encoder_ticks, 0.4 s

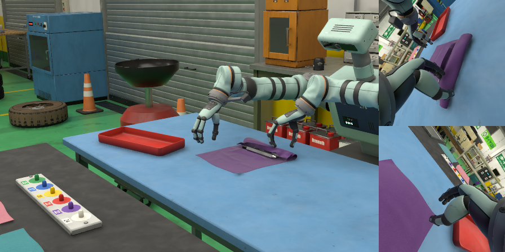R joints 110 39 -55 62 86 -91 65, 760 -85 60, 5 0 -100, 99 13 5, 41, tips 13 13 104, 18 66 105, 3 67 105. L joints 117 63 -74 116 93 -76 75, 572 49 38, 8 0 -100, -84 54 -7, 42, tips 13 -12 104, 18 -66 105, 4 -67 105. Torso joints 80. Base. Camera 1624 1143 495, -53 -81 -25, -83 55 -3
3296,2496,1418,2757,3028,1010,2784,41,13,13,104,18,66,105,3,67,105,3375,2763,1201,3362,3110,1179,2899,42,13,-12,104,18,-66,105,4,-67,105,80,0,0,2048

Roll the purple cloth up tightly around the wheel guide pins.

3296,2496,1418,2758,3028,1010,2784,42,13,12,104,18,66,105,3,67,105,3372,2689,1206,3135,3281,1162,2719,42,13,-12,104,18,-67,105,4,-67,105,80,0,0,2048
